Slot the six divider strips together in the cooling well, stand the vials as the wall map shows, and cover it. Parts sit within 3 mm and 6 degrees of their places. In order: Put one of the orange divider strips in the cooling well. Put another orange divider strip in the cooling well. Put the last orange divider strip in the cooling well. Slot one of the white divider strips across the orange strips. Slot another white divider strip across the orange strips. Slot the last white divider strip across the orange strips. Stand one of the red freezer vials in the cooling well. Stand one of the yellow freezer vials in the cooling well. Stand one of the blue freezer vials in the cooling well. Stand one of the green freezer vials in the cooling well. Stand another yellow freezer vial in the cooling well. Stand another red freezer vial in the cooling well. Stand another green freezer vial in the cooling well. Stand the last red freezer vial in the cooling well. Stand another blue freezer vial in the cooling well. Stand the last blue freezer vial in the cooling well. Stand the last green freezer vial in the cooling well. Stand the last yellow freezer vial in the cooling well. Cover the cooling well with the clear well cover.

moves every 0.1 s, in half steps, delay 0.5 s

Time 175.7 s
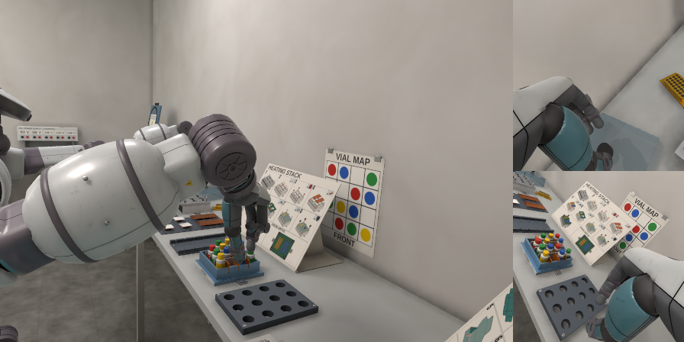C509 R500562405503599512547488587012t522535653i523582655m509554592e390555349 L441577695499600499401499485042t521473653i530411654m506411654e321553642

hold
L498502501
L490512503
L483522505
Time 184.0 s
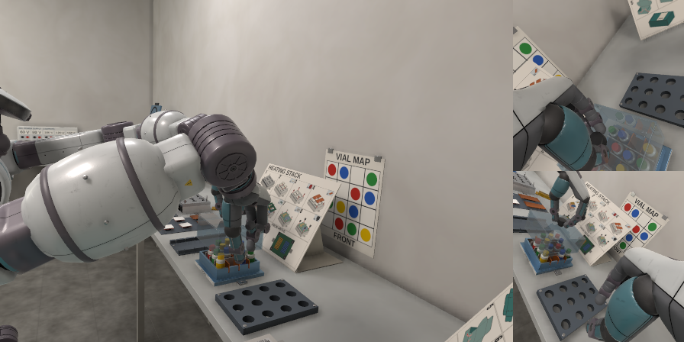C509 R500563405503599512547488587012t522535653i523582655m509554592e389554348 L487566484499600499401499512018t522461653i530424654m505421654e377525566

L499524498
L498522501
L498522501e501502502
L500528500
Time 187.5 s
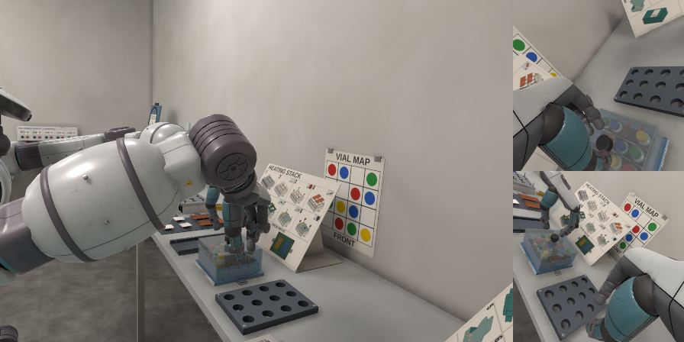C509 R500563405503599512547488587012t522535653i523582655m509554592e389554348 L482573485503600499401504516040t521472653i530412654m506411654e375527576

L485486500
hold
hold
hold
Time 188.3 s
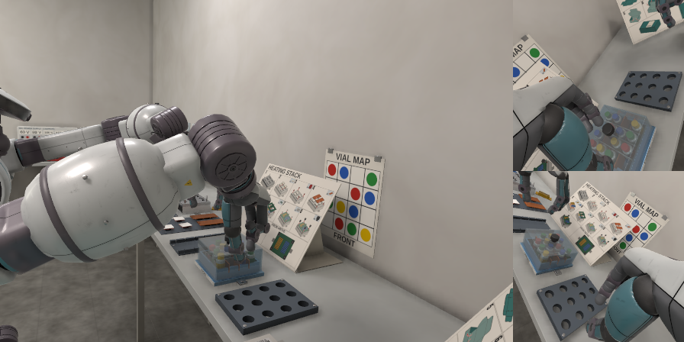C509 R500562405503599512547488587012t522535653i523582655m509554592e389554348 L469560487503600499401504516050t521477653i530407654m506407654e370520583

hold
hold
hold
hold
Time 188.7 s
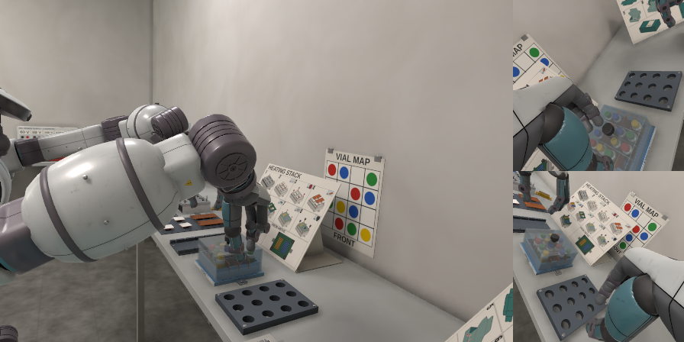C509 R500562405503599512547488587012t522535653i523582655m509554592e389554348 L469561487503600499401503516050t521477653i530407654m506407654e370520583

hold
hold
hold
hold
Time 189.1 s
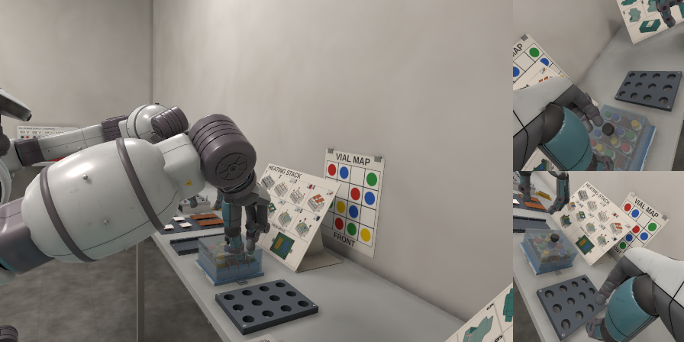C509 R500562405503599512547488587012t522535653i523582655m509554592e389554348 L469561487503600499401503516050t521477653i530407654m506407654e370520583

done
